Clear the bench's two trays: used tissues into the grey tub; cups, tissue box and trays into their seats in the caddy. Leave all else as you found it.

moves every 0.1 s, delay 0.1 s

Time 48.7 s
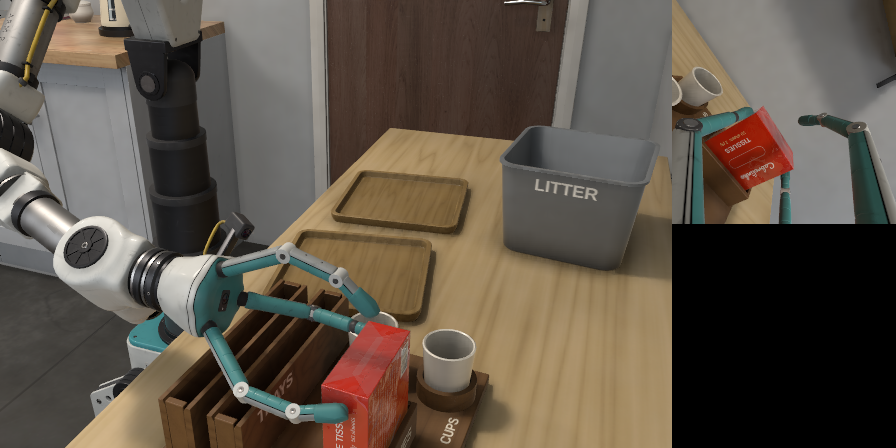C526 R507583366591504458465450421091t500441699i527515698m445534699e380569465

R499513502
R499507502
R499503502
hold
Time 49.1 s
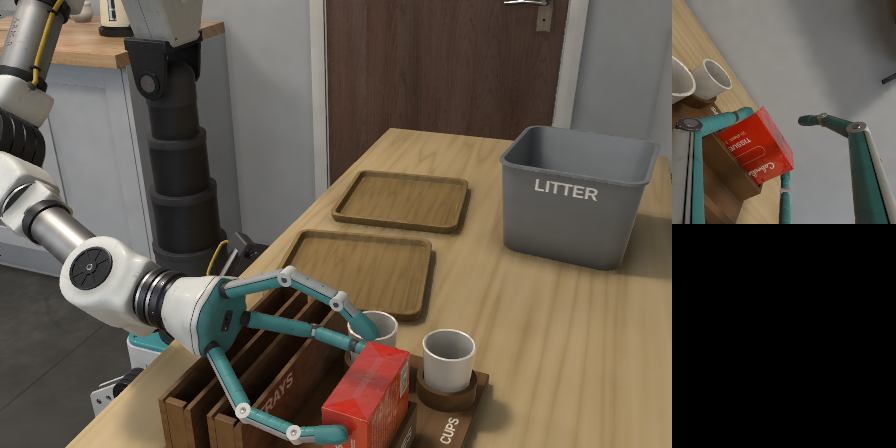C526 R507588366590504457465450421091t500441699i527515698m445534699e383571467

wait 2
Rt500510500m511487500
R499498501501500500500t500499500m500500501
Ri501501500m499500500
Rt500499500i502501500m499500500
Rt500499500i503502500m499500500
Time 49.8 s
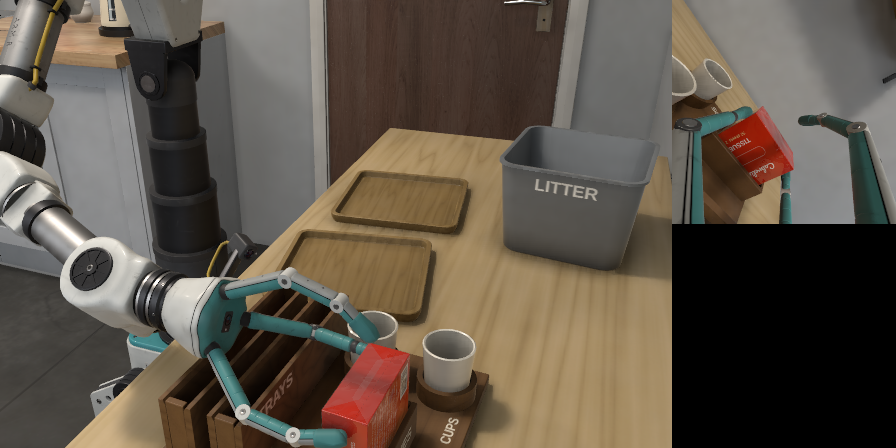C526 R507588366590504457465450421094t500439699i527516698m443536699e383571466

Rt500498500i503502500m498500500
R497497503t500492500i512507501m493502500
R494494504499500500500t500486500i521512501m488504500
R489488508t500489500i525514501
